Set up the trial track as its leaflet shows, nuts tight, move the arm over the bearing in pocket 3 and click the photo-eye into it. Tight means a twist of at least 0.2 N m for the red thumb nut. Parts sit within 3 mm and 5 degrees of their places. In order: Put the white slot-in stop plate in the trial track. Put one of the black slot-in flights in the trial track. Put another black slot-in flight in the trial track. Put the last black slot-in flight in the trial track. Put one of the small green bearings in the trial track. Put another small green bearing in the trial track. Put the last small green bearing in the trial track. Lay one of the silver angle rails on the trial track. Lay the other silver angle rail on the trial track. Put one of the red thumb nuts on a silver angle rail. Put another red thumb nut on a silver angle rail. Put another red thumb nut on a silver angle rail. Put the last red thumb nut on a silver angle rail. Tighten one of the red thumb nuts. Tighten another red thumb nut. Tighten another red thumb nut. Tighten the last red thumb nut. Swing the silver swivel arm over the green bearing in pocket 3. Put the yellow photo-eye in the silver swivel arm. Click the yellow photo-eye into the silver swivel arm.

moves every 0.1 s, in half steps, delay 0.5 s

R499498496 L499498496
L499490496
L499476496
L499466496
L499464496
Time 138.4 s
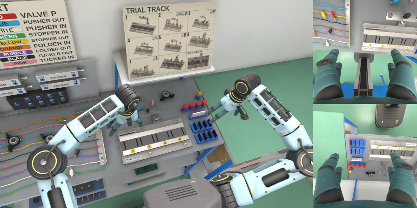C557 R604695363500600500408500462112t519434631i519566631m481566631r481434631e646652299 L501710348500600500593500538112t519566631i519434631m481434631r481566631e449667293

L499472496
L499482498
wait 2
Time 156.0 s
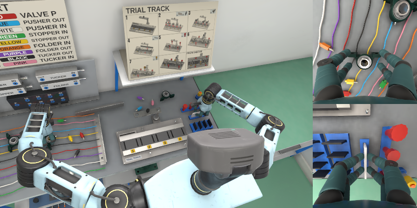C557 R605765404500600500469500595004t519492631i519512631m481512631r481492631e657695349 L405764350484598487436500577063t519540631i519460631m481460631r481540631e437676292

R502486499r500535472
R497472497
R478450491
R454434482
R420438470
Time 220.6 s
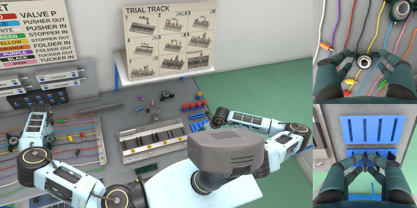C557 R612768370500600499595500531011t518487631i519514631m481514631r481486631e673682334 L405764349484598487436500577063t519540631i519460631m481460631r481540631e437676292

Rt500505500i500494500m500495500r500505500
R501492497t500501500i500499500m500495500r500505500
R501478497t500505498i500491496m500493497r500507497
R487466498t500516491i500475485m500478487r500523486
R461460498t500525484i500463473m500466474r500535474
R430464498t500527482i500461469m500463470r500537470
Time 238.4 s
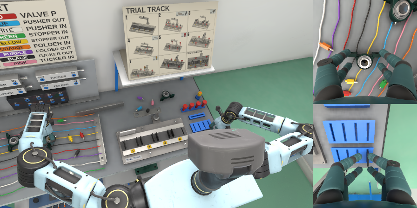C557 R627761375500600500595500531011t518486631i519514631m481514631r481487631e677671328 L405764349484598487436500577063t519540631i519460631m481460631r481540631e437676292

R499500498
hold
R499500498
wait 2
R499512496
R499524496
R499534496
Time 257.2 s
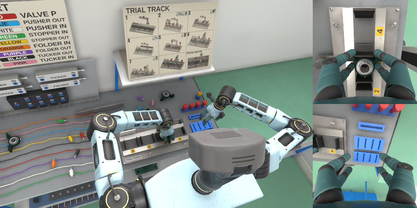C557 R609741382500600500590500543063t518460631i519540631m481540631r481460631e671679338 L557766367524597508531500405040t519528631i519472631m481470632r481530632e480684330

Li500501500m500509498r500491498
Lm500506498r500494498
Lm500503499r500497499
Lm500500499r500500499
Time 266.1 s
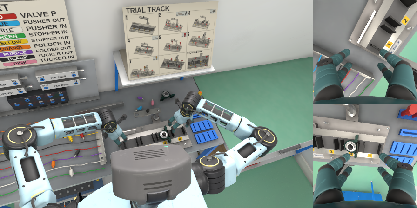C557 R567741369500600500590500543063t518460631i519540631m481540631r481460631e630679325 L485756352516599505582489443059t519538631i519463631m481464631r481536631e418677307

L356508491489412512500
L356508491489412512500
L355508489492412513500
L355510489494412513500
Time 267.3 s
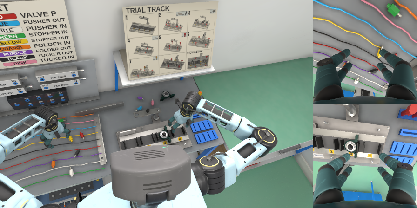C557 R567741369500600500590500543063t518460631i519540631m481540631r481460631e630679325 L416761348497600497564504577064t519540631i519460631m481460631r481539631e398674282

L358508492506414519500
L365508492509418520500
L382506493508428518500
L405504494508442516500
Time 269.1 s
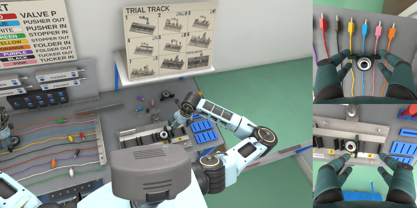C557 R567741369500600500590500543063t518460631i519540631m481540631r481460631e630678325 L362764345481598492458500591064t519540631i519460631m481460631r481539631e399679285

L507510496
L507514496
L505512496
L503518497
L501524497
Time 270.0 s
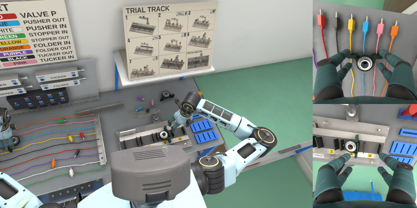C557 R567741369500600500590500543063t518460631i519540631m481540631r481460631e630680325 L364767345481598491457500590064t519540631i519460631m481460631r481539631e399681285

hold
hold
hold
hold
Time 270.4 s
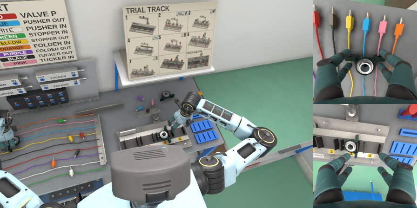C557 R567741369500600500590500543063t518460631i519540631m481540631r481460631e630680325 L363772345482598491457500590064t519540631i519460631m481460631r481539631e401684286

hold
hold
L501498496
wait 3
Lt500494500i500506500m500506500r500494500
Lt500488500i500512500m500512500r500488500
Lt500488500i500512500m500512500r500488500
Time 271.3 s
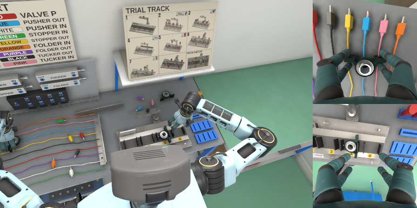C557 R567741369500600500590500543063t518460631i519540631m481540631r481460631e630680325 L363772345481598491457500590064t519540631i519460631m481460631r481539631e401684286

Lt500496500i500504500m500504500r500496500
L501500497t500497499i500508498m500510498r500489498
Lt500487496i500522493m500526493r500473492
Lt500477491i500536484m500540483r500459483
Lt500479491i500532484m500542481r500457480
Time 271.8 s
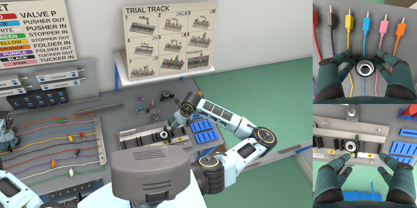C557 R567741369500600500590500543063t518460631i519540631m481540631r481460631e630680325 L363772345481598491457500590042t519529631i519470631m481467631r481533631e401684286

Lt500492497i500513494m500537485r500462485
Lt500515507i500477510m500507500r500492500
Li500476510m500508500r500491500
Li500480508m500510500r500489500
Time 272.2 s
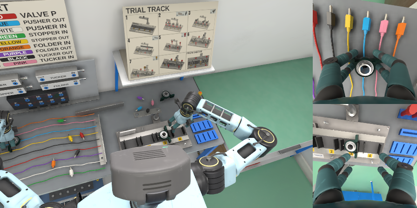C557 R567741369500600500590500543063t518460631i519540631m481540631r481460631e630680325 L364772345481598491457500590010t519516627i519489625m481469631r481531631e401684286

Lm500512499r500487499
Lm500513499r500485499
Lm500514498r500484498
Lm500516498r500483497
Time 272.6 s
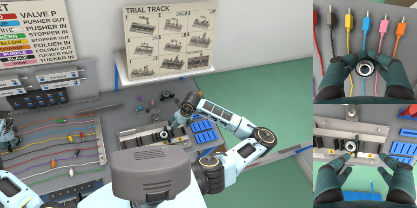C557 R567741369500600500590500543063t518460631i519540631m481540631r481460631e630680325 L364772345481598491457500590019t519521630i519485628m481468631r481532632e401684286

Lm500517497r500482496
L499490496m500518497r500480496
L499470496m500520496r500479495
L516452499497510499500r500478495
L549444501496528495500m500522495r500477494
L585450501494550489500m500523494r500476493
L615464504492568484500m500525493r500475493
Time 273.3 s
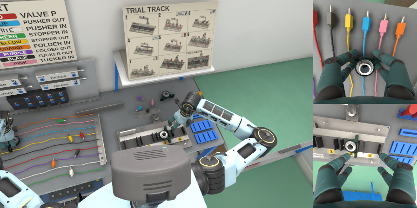C557 R567741369500600500590500543063t518460631i519540631m481540631r481460631e630680325 L364772345482598491457500590032t519525631i519476631m481469632r481532633e401684286

L634474504492582482500m500526493r500474492
L643482505492588482500m500527492r500473492
L647484506494590481500m500528491r500472491
L649486505496590480500m500529490r500471490e502488506
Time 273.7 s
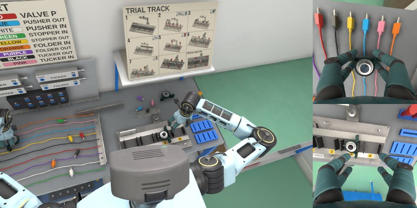C557 R567741369500600500590500543063t518460631i519540631m481540631r481460631e630679325 L367766345482598492465502594032t519525631i519476631m481469633r481531633e398679282

L649484505497592480500m500530490
L649484505498592482500m500531489r500469489
L649486503501592483500m500532488r500468488
L649486503501592483500m500533487r500467487
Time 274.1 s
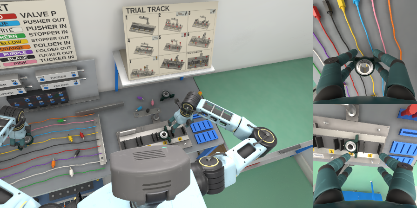C557 R567741369500600500590500543063t518460631i519540631m481540631r481460631e630680325 L388762346487599494508507599032t519525631i519476631m481469633r481531632e396677279

L649486503503592484500
L649486505503592484500m500534486r500466486
L649486505506592485500m500535486r500465486e530500551
L647486506508592485500m500536485r500464485e532502551
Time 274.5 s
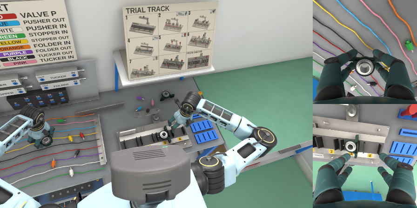C557 R567741369500600500590500543063t518460631i519540631m481540631r481460631e630679325 L414760348495600497561505579032t519525631i519476631m481469632r481531632e397675281

L647486504510590486500m500537485r500463485e537498555
L647484504512590485500m500538484r500463484
L647486504515590487500r500462484
L647486504515590489500m500539483
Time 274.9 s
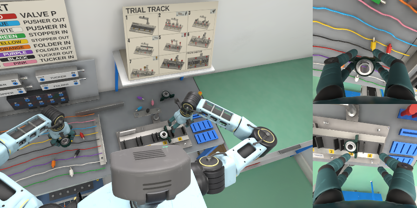C557 R567741369500600500590500543063t518460631i519540631m481540631r481460631e630680325 L438758349502600500592498539032t519525631i519476631m481469632r481530632e400676287

L645486504518590490500m500540483r500461483
L645486504518590490500r500460483
L644486503520590489500m500541482
L646486502520590491500m500542482r500459482
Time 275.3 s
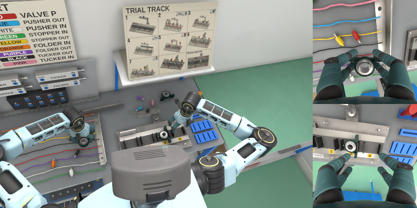C557 R567741369500600500590500543063t518460631i519540631m481540631r481460631e630680325 L461756351510599502599491490032t519525631i519476631m481469632r481530632e407676296

L644486503522588491500r500458482
L642488503525586492500m500543481r500458481
L623502503523574492500r500457481
L591526501517556494500
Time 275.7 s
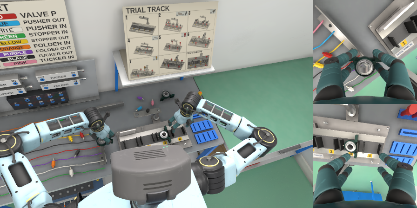C557 R567741369500600500590500543063t518460631i519540631m481540631r481460631e630680325 L482755352515599505585489448032t519525631i519476631m481469632r481530632e416678306

L555534501511534496500
L525528498
hold
hold
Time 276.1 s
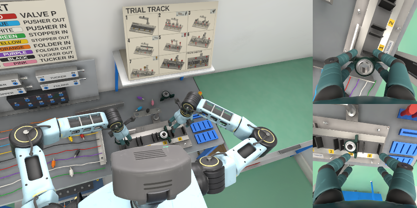C557 R567741369500600500590500543063t518460631i519540631m481540631r481460631e630680325 L507753353523597507545496411032t519525631i519476631m481470632r481530632e429680314

hold
hold
L503498495501500502500t500503500i500496500m500541482r500459482
L504500494501500504500
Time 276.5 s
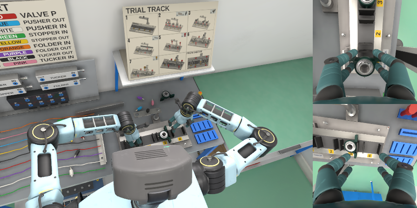C557 R567741369500600500590500543063t518460631i519540631m481540631r481460631e630680325 L514758354526596508531500405032t519525631i519476631m481470632r481530632e435683316

L503502495i500497500
L501506496
L499512496
L499520496
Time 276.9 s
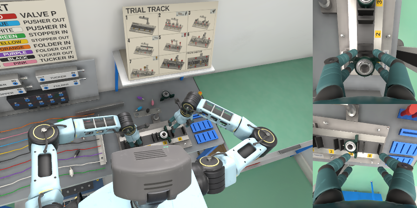C557 R567741369500600500590500543063t518460631i519540631m481540631r481460631e630680325 L515758354526596508531500405034t519525631i519475631m481470632r481530632e435683316

L499524496
L499526496
L499526496
L499526496
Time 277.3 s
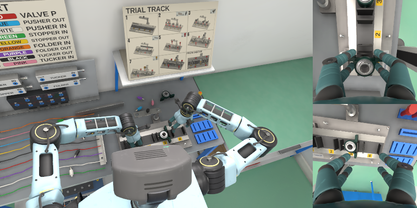C557 R567741369500600500590500543063t518460631i519540631m481540631r481460631e630680325 L515760353524597509531501405039t519528631i519473631m481469632r481530632e436683316

L499518498
hold
hold
hold
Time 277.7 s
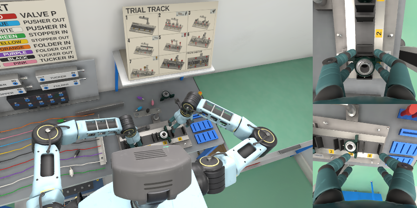C557 R567741369500600500590500543063t518460631i519540631m481540631r481460631e630680325 L515765353524597509531501405039t519528631i519473631m481469632r481530632e437686316

hold
hold
L497500497
L495502497
hold
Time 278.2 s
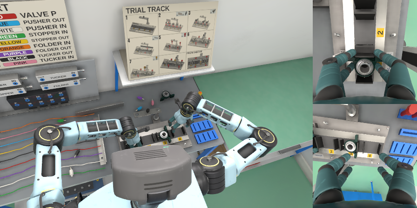C557 R567741369500600500590500543063t518460631i519540631m481540631r481460631e630680325 L515766353524597509531501405039t519528631i519473631m481470632r481530632e438687316

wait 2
Lt500512500i500488500m500530489r500470489
Lt500516500i500484500m500525491r500475491
Lm500523492r500477492
Lm500521493r500480493
Lm500519494r500482494
Lm500516495r500484495
Lm500514496r500486496
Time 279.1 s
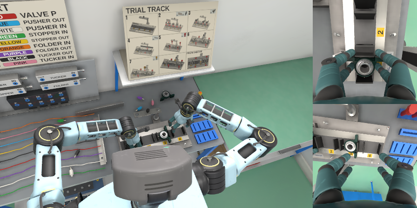C557 R567741369500600500590500543063t518460631i519540631m481540631r481460631e630680325 L515767353524597509531501405057t519537631i519464631m481469632r481531632e437687316

Lm500512497r500488497
Lm500510498r500490498
Lm500507499r500492499
Lm500505500r500495500
Lm500503500r500497500
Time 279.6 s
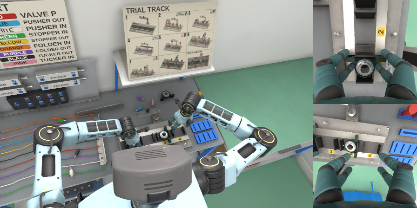C557 R567741369500600500590500543063t518460631i519540631m481540631r481460631e630680325 L515767353524597509531501405070t519543631i519457631m481467631r481533631e437687316

Lm500501500r500499500
Lm500499500r500501501
Lm500497500r500503501
Lm500495501r500504501
Lm500493500r500507500
Lm500492500r500508500
hold
Lm500496500r500504500
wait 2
L499476496m500499500
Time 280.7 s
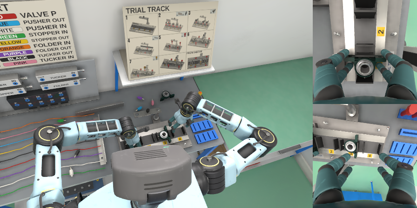C557 R567741369500600500590500543063t518460631i519540631m481540631r481460631e630680325 L515767353524597509531501405070t519543631i519457631m481460631r481540631e437687316

L499452496
L499432498
L499428498e491458505
L499446498
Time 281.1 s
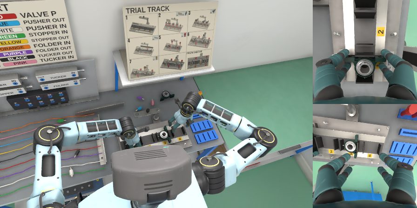C557 R567741369500600500590500543063t518460631i519540631m481540631r481460631e630680325 L515767353524597509531501405070t519543631i519457631m481457631r481543631e437687316

hold
hold
hold
hold
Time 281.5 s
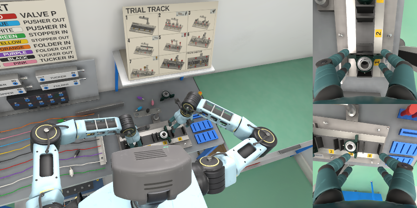C557 R567741369500600500590500543063t518460631i519540631m481540631r481460631e630680325 L515758353524597509531501405070t519543631i519457631m481457631r481543631e436683316

hold
L499498496 B500497500
B500488500
B500476500
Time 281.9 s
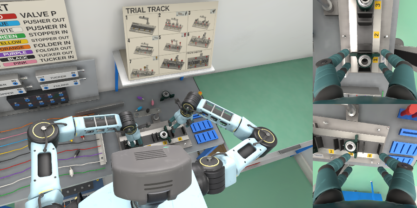C557 R567741369500600500590500543063t518460631i519540631m481540631r481460631e630680325 L515755353524597509531501405070t519543631i519457631m481457631r481543631e435680316

B499464499
B499455499
B499449499
B500447499
B499449500
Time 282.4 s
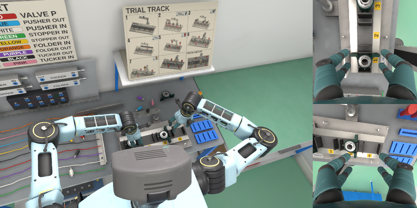C557 R571740370500600500590500543063t518460631i519540631m481540631r481460631e635680326 L518754354525596509531501405070t519543631i519457631m481457631r481543631e440680318

B499454500
B499461499
L494498496 B500472499
B500485500
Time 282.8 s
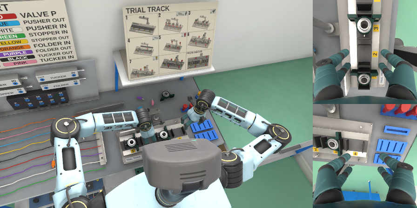C557 R593741377500600500590501543063t518460631i519540631m481540631r481460631e655680332 L540754361524597509531501405070t519543631i519457631m481457631r481543631e460680324

hold
hold
hold
hold
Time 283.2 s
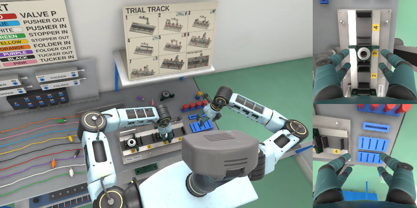C557 R608741381499600500590501543063t518460631i519540631m481540631r481460631e671680337 L555755366524597509531501405070t519543631i519457631m481457631r481543631e475680329

hold
hold
hold
hold
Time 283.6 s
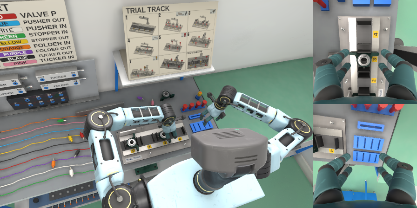C557 R608741382500600500590500543063t518460631i519540631m481540631r481460631e671680338 L556754366525597509531501405070t519543631i519457631m481457631r481543631e476680330

R485504511495516504500 L473490496496488501500t500494500i500506500m500506500r500495500
R473512532491528509500 L448482496492474503500t500488500i500512500m500512500r500489500
R452526558501516523500 L414486495489458504500t500488500i500512500m500512500r500489500
R431538578519492538500 L389496495485444505500t500488500i500512500m500512500r500488500
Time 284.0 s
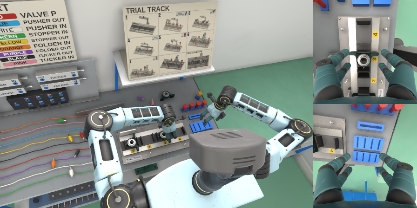C557 R610741382499600500590501543063t518460631i519540631m481540631r481460631e672680337 L557755366524597509531501405070t519543631i519457631m481457631r481543631e477680330

R417544587546462548500 L371506492483436506500t500488500i500512500m500512500r500488500
R411544593565442550500 L364510490483432506500t500488500i500512500m500512500r500487500
R409540594577436546500 L364510490483432506500i500512500m500512500r500488500
R408540596580440539500 L362512491484430508500t500492498i500512497m500512497r500488497
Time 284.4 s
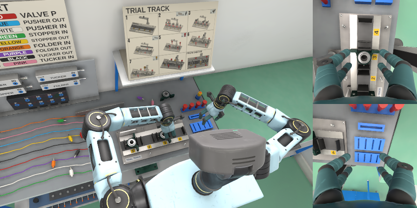C557 R606743386495600497594506534063t518460631i519540631m481540631r481460631e669683341 L551753366522597508541498409051t519533631i519466631m481466631r481535631e472678328

R406540599568458526500 L363512493484430509500t500496500i500505500m500504500r500495500
R406540599549480513500 L361512494486430509500t500492497i500511496m500511496r500488496
R403540602520508497500 L361512494486430509500t500485494i500521490m500521491r500478490e449490447
R401540602497530486500 L360512492489430510500t500502501i500497501m500498501r500502501e453488446
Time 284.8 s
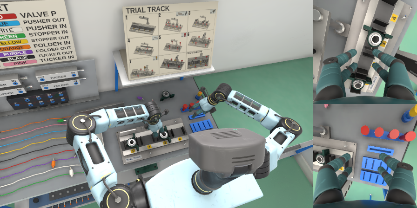C557 R593749399471595515582517554064t518460631i519540631m481540631r481460631e667688342 L532754365518598507567493426027t519521631i519478631m481478631r481523632e459677320

R401540601483546480500 L362512491489430510500
R404536597479554475500 L362512491491430511500
R414530583482552477500 L365512492493432511500i500495502
R429522566487546479500 L371512492493434511500
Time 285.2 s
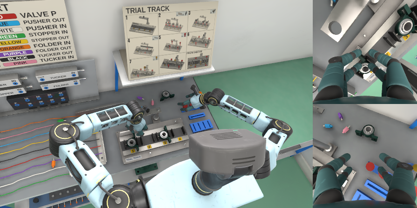C557 R577757418454581536567505574064t518460631i519540631m481540631r481460631e658699347 L508756364511599504592491463000t519509628i519493627m481493627r481507628e449676311

R456512538493530485500 L396520492495446510500
R478502518497516491500 L426526493496460508500r500501500
L458522495
hold
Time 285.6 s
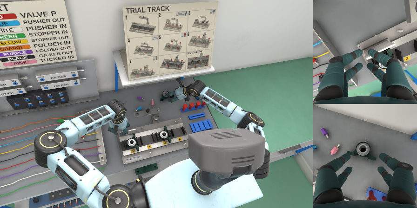C557 R562764435473589536584504554064t518460631i519540631m481540631r481460631e630705360 L486758363505600502600495501015t519516631i519485631m481485631r481515631e443675302

L496504499501496502500
hold
hold
hold
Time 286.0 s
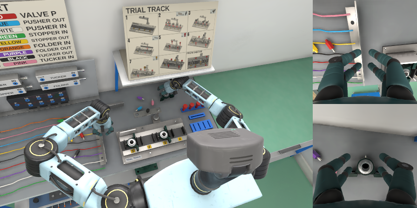C557 R556765439484592535591500542064t518460631i519540631m481540631r481460631e616704363 L471762362501600500596499526016t519516631i519484631m481484631r481516631e440676298

hold
hold
L504498499
hold
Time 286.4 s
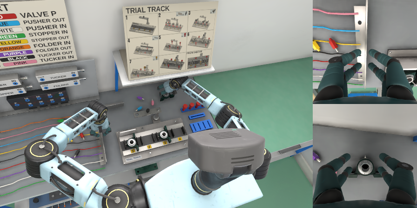C557 R556765440484592535591500542064t518460631i519540631m481540631r481460631e616703363 L470762362500600500596500528016t519516631i519484631m481484631r481516631e440677298

L504498499
hold
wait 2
R503496497
R503496497501500502500
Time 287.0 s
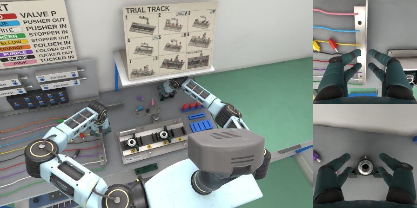C557 R556765440484592535591500542064t518460631i519540631m481540631r481460631e616703363 L470762362500600500596500528016t519516631i519484631m481484631r481516631e441677298

R503498497
R503502497
R504510499
R504520499
R501528497
R501530496
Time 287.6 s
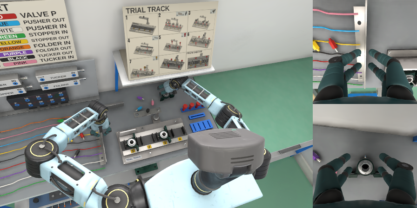C557 R556765440484592535591500542064t518460631i519540631m481540631r481460631e616704363 L471762362500600500596500528016t519516631i519484631m481484631r481516631e441677298

R501522497
hold
hold
hold
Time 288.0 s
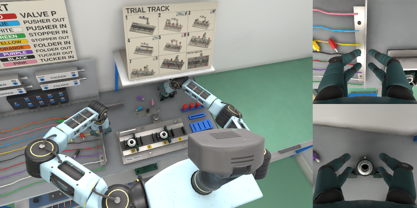C557 R557768440483592535591500542064t518460631i519540631m481540631r481460631e616704363 L471762362500600500596500528016t519516631i519484631m481484631r481516631e441677298

hold
Rt500512500i500488500m500488500r500511500
hold
Rt500512500i500488500m500488500r500512500
